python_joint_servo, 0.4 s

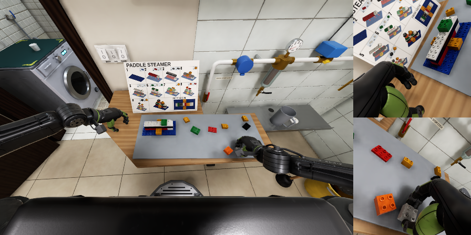R joints 52 85 -101 137 5 -57 95, 311 -319 30, 1 0 -100, 99 -17 1, 26, tips 15 26 124, 24 66 125, 7 66 125, -10 40 64, -21 40 58. L joints 57 79 -77 121 63 -41 17, 413 282 101, 1 1 -100, -85 53 0, 41, tips 15 -19 124, 23 -75 125, 7 -75 125, -10 -40 66, -21 -39 60. Torso joints 429. Base. Head 0 54. Camera 94 0 609, 59 0 -81, 0 -100 0
right.servo_j([0.910, 1.485, -1.758, 2.385, 0.092, -0.996, 1.666])
right.gripper.move(0.026)
right.move_thumb(0.015, 0.026, 0.124)
right.move_index(0.024, 0.066, 0.125)
right.move_middle(0.007, 0.066, 0.125)
right.move_ring(-0.010, 0.040, 0.064)
right.move_little(-0.021, 0.040, 0.058)
left.servo_j([1.002, 1.382, -1.346, 2.116, 1.100, -0.715, 0.302])
left.gripper.move(0.041)
left.move_thumb(0.015, -0.019, 0.124)
left.move_index(0.023, -0.075, 0.125)
left.move_middle(0.007, -0.075, 0.125)
left.move_ring(-0.010, -0.040, 0.066)
left.move_little(-0.021, -0.039, 0.060)
torso.move(0.429)
base.move(0.000, 0.000, 0.000)
head.move(-0.001, 0.941)

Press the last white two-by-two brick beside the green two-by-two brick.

right.servo_j([0.912, 1.488, -1.755, 2.391, 0.098, -0.999, 1.662])
right.gripper.move(0.011)
right.move_thumb(0.019, 0.059, 0.111)
right.move_index(0.022, 0.048, 0.119)
right.move_middle(0.005, 0.049, 0.118)
right.move_ring(-0.010, 0.040, 0.060)
right.move_little(-0.020, 0.040, 0.055)
left.move_index(0.024, -0.075, 0.125)
left.move_middle(0.006, -0.075, 0.125)
